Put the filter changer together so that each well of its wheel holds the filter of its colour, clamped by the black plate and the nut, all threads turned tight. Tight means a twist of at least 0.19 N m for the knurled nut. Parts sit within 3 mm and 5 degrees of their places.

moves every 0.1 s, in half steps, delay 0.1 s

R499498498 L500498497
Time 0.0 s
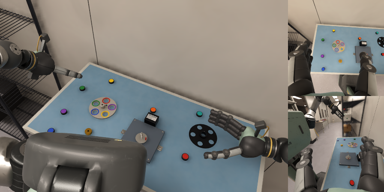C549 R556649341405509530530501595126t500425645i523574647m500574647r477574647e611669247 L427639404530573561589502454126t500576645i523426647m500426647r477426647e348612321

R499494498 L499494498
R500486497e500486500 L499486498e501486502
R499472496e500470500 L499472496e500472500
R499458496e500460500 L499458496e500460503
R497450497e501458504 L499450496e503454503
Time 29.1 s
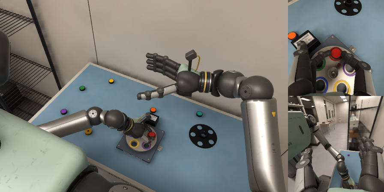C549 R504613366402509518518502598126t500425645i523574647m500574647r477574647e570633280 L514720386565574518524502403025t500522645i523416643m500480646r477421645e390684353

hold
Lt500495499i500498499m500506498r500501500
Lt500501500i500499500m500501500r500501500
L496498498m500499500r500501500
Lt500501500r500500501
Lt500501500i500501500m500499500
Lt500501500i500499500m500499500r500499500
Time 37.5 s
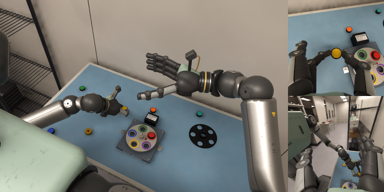C549 R504613366402509518518502598126t500425645i523574647m500574647r477574647e570633280 L483707409546574549572501430025t500523645i523419644m500481646r477411640e370681356

L533510403502496499500e515466564
L532514402e536462569
L530518409499498498500e552464561
L528526413497498500500e562470547
L518536435e552482524
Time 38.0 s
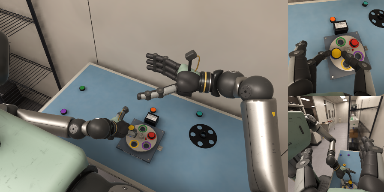C549 R504613366402509518518502598126t500425645i523574647m500574647r477574647e570633280 L491710384545573551574501433025t500523645i523419644m500481646r477411640e376671375

L507538459500500500500e534498503
L500524479e516506491
L498508491e503506492
L497500497498500501500e498506494
Le498506494
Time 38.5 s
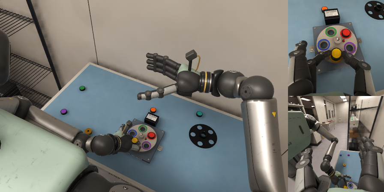C549 R504613366402509518518501598126t500425645i523574647m500574647r477574647e570633280 L494717375545574551575501433025t500523645i523419644m500481646r477411640e385668378

L497498500
L496500498
L495506497
L492512494e503504497
L493512495e503506495
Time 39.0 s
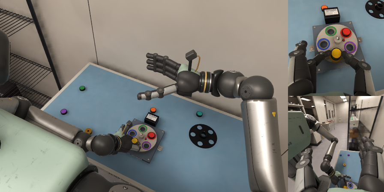C549 R504613366402509518518502598126t500425645i523574647m500574647r477574647e570633280 L494718374544574550575501433025t500523645i523419644m500481646r477411640e385668378

L496506498e501508492
Le501506492
L497500500502500499500
hold
hold
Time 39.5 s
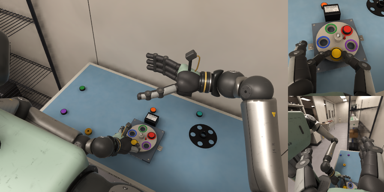C549 R504613366402509518518502598126t500425645i523574647m500574647r477574647e570633280 L493720374544574551575501433025t500523645i523419644m500481646r477411640e385668378

L497500497
L499502496
hold
L499504498
hold
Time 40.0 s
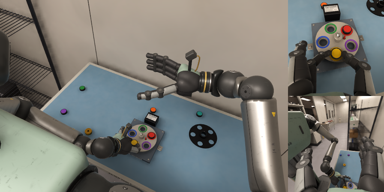C549 R504613366402509518518502598126t500425645i523574647m500574647r477574647e570633280 L493721374544574551575501433025t500523645i523419644m500481646r477411640e386668378

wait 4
L496500498
hold
hold
hold
Lt500494498m500509497
Lt500498499m500503499
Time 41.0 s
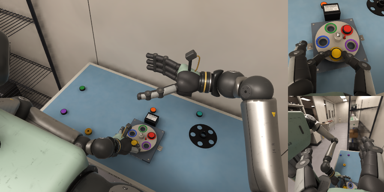C549 R504613366402509518518502598126t500425645i523574647m500574647r477574647e570633280 L493721374545574551575501433025t500523645i523419644m500481646r477411640e385668378

Lt500501500m500499500
hold
L496500498t500501500
Lt500502500m500499500
Lt500504500m500497500
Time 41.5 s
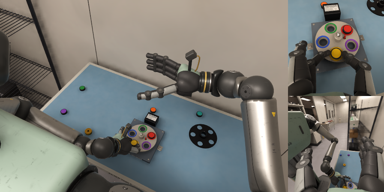C549 R504613366402509518518502598126t500425645i523574647m500574647r477574647e570633280 L493721374544574551575501433028t500524645i523419644m500479647r477411640e385668378

Lt500505500
hold
Lt500504501
hold
hold
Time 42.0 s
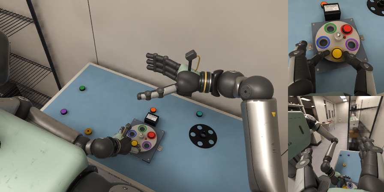C549 R504613366402509518518502598126t500425645i523574647m500574647r477574647e570633280 L493721374544574551575501433034t500528645i523419644m500476647r477411640e385668378

hold
Lt500502500
L499498498
L499492498
L496484498
L481472503500502500500t500499500i500491495m500499500r500494496
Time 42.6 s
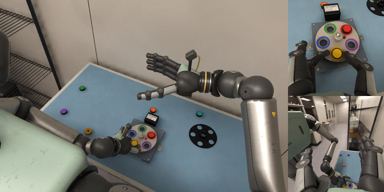C549 R504613366402509518518502598126t500425645i523574647m500574647r477574647e570633280 L493720374544574551575501433036t500530645i523419644m500476647r477411640e385668378

L460464508500506500500t500500501i500485490m500496500r500491493
L432464513500514500500t500503500i500485490m500494500r500491493
L407468517500518500500i500487490r500493494
L392476519498518501500r500494495
L392482519500518500500i500495495m500498500
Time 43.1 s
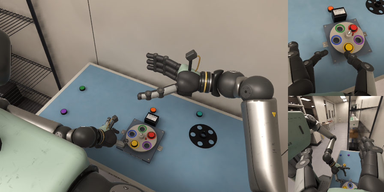C549 R504613366402509518518502598126t500425645i523574647m500574647r477574647e570633280 L474711378550575544566501425044t500532645i523401632m500470647r477400632e357668372

L391490520500518500500i500497497
L393494520500518500500r500499499
L393500520498518501500
L395500522498518501500
L392502521498518501500
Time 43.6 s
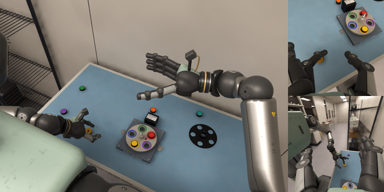C549 R504613366402509518518502598126t500425645i523574647m500574647r477574647e570633280 L448710383556575536554500416046t500533645i523398629m500469647r477399630e329656364

L391506520500518500500r500498498
L393506520500518500500
L392508521500518500500
L395512522500518500500
L398516522501518502500
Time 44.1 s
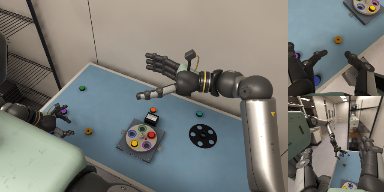C549 R504613366402509518518502598126t500425645i523574647m500574647r477574647e570633280 L419713389560576525539500408046t500533645i523398629m500469647r477399631e310622363

L402520521501518502500
L411522516500518500500
L428526511500518500500
L447530509498516501500
L473520505498510501500
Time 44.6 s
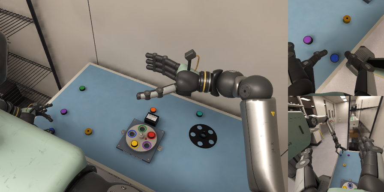C549 R504613366402509518518502598126t500425645i523574647m500574647r477574647e570633280 L396720394563576515523500403046t500533645i523398629m500469647r477399631e307604362

hold
hold
L502498496
hold
hold
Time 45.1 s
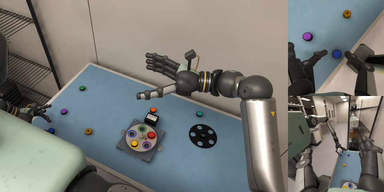C549 R504613366402509518518502598126t500425645i523574647m500574647r477574647e570633280 L394721394563576513520500402046t500533645i523398629m500469647r477399631e307605362

L500498497
L503498497
hold
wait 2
L500516497
L500532497t500498500m500502500r500498498
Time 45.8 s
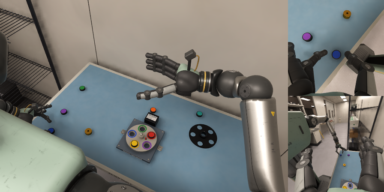C549 R504613366402509518518502598126t500425645i523574647m500574647r477574647e570633280 L394722394563576513520500402046t500533645i523398629m500469647r477399631e307607362

L499532496t500495500m500505500
L497524497m500505500
L499512498t500495500m500505500r500498498
Li500500501m500505499
Lt500499500i500499500m500501500
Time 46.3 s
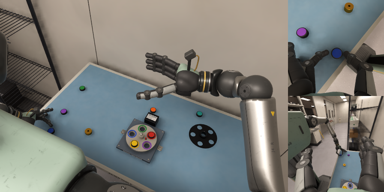C549 R504613366402509518518502598126t500425645i523574647m500574647r477574647e570633280 L394728394563576512520500402037t500528645i523398629m500474647r477400631e307612362

Lt500498500m500503500
Lt500495499i500503503m500507498r500499499
Lt500497500i500501500m500502500r500497498
Lt500495500m500504500
Lt500499500m500501500
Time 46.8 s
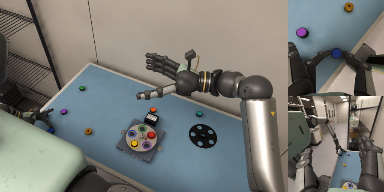C549 R504613366402509518518502598126t500425645i523574647m500574647r477574647e570633280 L394728394563577513520500402028t500525645i523399631m500479646r477400632e307612362

Lt500497499i500499499m500507498r500502501
L500496497t500496498i500502502m500509497r500506505
L506476498t500494498i500505504m500510497r500506505
L516456497i500506504r500506505
L537444497502502499500i500506504r500506505
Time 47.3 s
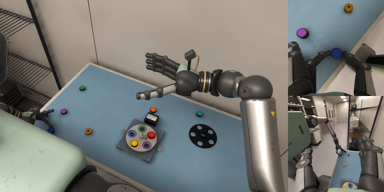C549 R504613366402509518518502598126t500425645i523574647m500574647r477574647e570633280 L394726394563576513520500402025t500524644i523404635m500481646r477403633e307610362

L560442496502506499500t500494499i500505504r500507505
L580446495500508500500t500493498i500507504r500507504
L590458494500506500500r500506504
L597468493500506500500i500504502m500510497r500506504
L597476493500506500500i500504502r500507504
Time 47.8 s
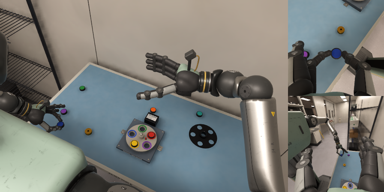C549 R504613366402509518518502598126t500425645i523574647m500574647r477574647e570633280 L411713393564576510516500401025t500523644i523414642m500481646r477412640e308612363

L598482495500506500500t500493498i500505502r500503502e545594528
L601486495500508500500
L600492493500508500500i500504502r500501500
L601496492500506500500i500503501r500499499
L601498492500506500500r500500499
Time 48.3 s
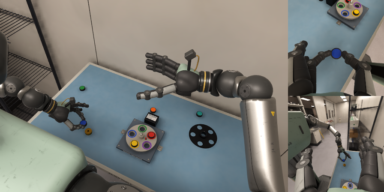C549 R504613366402509518518502598126t500425645i523574647m500574647r477574647e570633280 L439708392565576506509501400025t500523644i523420644m500481646r477417643e320637370

L600498493500506500500r500502501
L598502495500506500500
L598506495500506500500t500492498m500511497r500504502
L597510493500506500500m500512496
L597512493500506500500
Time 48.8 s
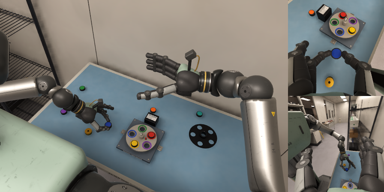C549 R504613366402509518518502598126t500425645i523574647m500574647r477574647e570633280 L467709391565576502502501400025t500523644i523423645m500481646r477419644e345655379

L590516494501508502500r500502500e595524521
L578520496500508500500e582516516
L558530497500506500500e561516503
L534534497502504499500e537514494
L511522498
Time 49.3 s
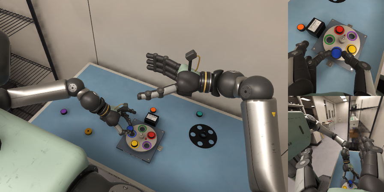C549 R504613366402509518518502598126t500425645i523574647m500574647r477574647e570633280 L490715390564577497495501400024t500523645i523423645m500481646r477423645e368662382

hold
hold
hold
hold
hold
L497498500
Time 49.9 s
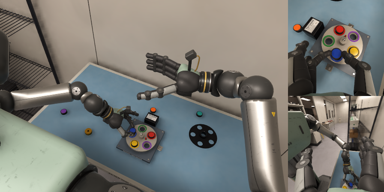C549 R504613366402509518518502598126t500425645i523574647m500574647r477574647e570633280 L492718390565576498495501400024t500523645i523423645m500481646r477423645e369663382

L496496501
hold
hold
hold
L495508494
L494514490500500503500
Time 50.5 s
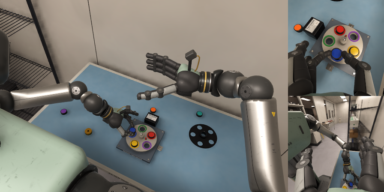C549 R504613366402509518518502598126t500425645i523574647m500574647r477574647e570633280 L491718390565576498495501400024t500523645i523423645m500481646r477423645e369663382

L495512494
L499506498
hold
hold
hold
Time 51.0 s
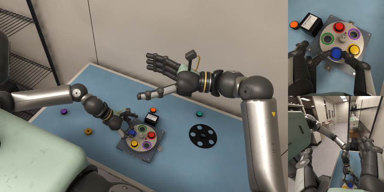C549 R504613366402509518518502598126t500425645i523574647m500574647r477574647e570633280 L491720389564577497495501400024t500523645i523423645m500481646r477423645e369664381

L499500498
hold
L499502498
L499504498
hold
hold
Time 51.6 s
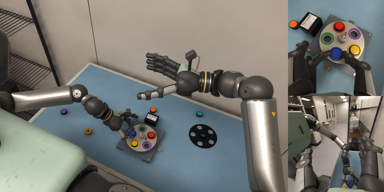C549 R504613366402509518518502598126t500425645i523574647m500574647r477574647e570633280 L491721389564577497494501400024t500523645i523423645m500481646r477423645e370664381

Lt500494498m500511496
Lt500496499i500498500m500507498r500499500
L496500498t500497500i500495498m500505499r500495498
Li500493497r500493497
Li500494497m500507498r500493497
Lt500496499m500508497r500496498
Lt500495498i500501500m500510496r500501500
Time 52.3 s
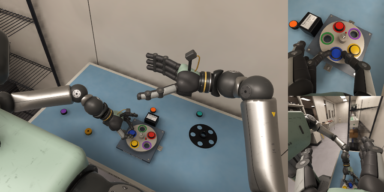C549 R504613366402509518518502598126t500425645i523574647m500574647r477574647e570633280 L491721389564577497495501400025t500523645i523415642m500480646r477415642e369664381

Lt500494498i500503501m500511496r500504502
Lt500497499i500501501m500505499r500501501
Lt500500501i500498499m500499500r500498499
L497498497t500501500i500498499m500499500
Lm500499500
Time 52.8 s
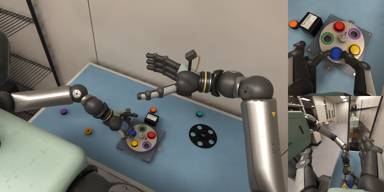C549 R504613366402509518518502598126t500425645i523574647m500574647r477574647e570633280 L491721389564577497495501400027t500523645i523416642m500479646r477416642e369664381

Lt500502500
Lt500502500m500499500
L499494498t500505500m500496500
L497488500t500505500m500497500
L492480507502498499500t500503500i500495497m500497500r500495497
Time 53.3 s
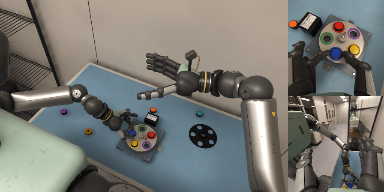C549 R504613366402509518518502598126t500425645i523574647m500574647r477574647e570633280 L491721388564577497495501400032t500526645i523415642m500477646r477415641e369664381

L483472514500492500500t500501500i500489493r500490494
L466466531499484498500t500502500i500488492m500496500r500488492
L448464550500476497500t500505500i500489492m500494500r500489492
L436470560502472499500t500504500i500492494r500492494
L431478567500472500500i500494495r500495496e443476501
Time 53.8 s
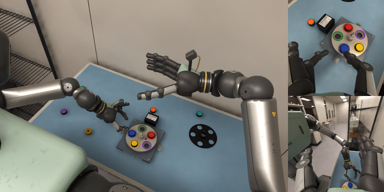C549 R504613366402509518518502598126t500425645i523574647m500574647r477574647e570633280 L483713397564576507509501400042t500531645i523402633m500471647r477402633e362662381

L429484571499472498500r500497497e445474500
L429490571500472497500r500499499e448478495
L429494568502472499500i500497497r500497498e452480491
L429496568502472499500r500497498e458480491
L429498571502472499500
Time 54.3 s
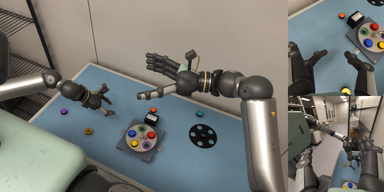C549 R504613366402509518518502598126t500425645i523574647m500574647r477574647e570633280 L464710417561576523535501406045t500532645i523400632m500469647r477399630e347656380

L428502570500474500500
L429502571502474499500
L429506568502472499500i500497497r500499499
L429508568502472499500
L432510569502472499500e485486497
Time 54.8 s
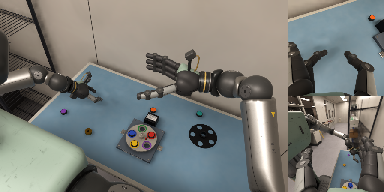C549 R504613366402509518518502598126t500425645i523574647m500574647r477574647e570633280 L445711437554575539558501418046t500532645i523399631m500469647r477399630e337651377

L434512567500472500500r500498498
L432512569500470500500
L434516564503470500500
L439520561503470500500
L449524549502472499500e515534484
